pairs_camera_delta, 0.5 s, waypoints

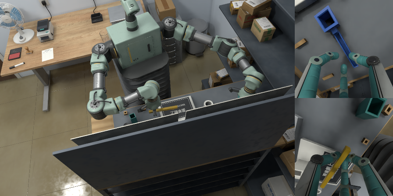R 39 70 1382, 9 48 88, -17 -86 48, 6, tips 0 -17 146, 3 6 146, -7 7 143. L 550 41 1377, 4 58 81, -21 -79 57, 30, tips 0 23 147, 20 -11 147, -20 -12 147. Base. Camera 2137, -12 -56 -82

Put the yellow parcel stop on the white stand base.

R: position x=+103 y=+42 z=-13 rotation rx=-6.0 ry=+0.7 rz=-3.2 grip=+19 thumb thumb_x=-1 thumb_y=+30 thumb_z=-19 index index_x=-22 index_y=-26 index_z=-25 middle middle_x=+25 middle_y=-18 middle_z=-23 | L: position x=-1 y=-1 z=+0 grip=-1 thumb thumb_x=+0 thumb_y=+0 thumb_z=+0 index index_x=-1 index_y=+0 index_z=+0 middle middle_x=+1 middle_y=+1 middle_z=+0 | base forward=+0 left=+0 turn_left=+0.0
